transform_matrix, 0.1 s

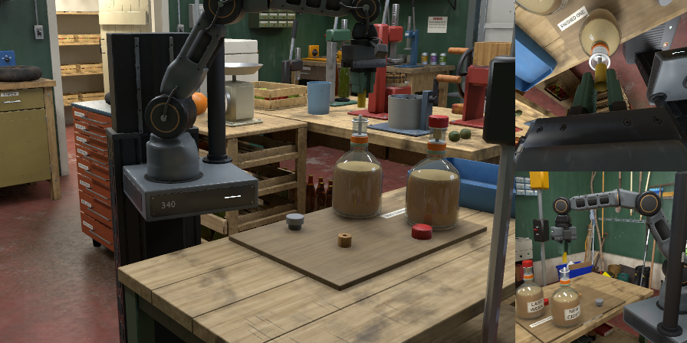R 323 412 335, 0 0 -100, 0 -100 0, 18. Camera 1564 -403 497, -89 38 -25, 40 92 0
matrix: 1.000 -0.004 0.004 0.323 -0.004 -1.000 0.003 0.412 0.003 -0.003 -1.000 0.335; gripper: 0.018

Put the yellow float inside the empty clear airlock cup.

matrix: 1.000 -0.004 0.000 0.312 -0.004 -1.000 0.006 0.416 0.000 -0.006 -1.000 0.330; gripper: 0.000
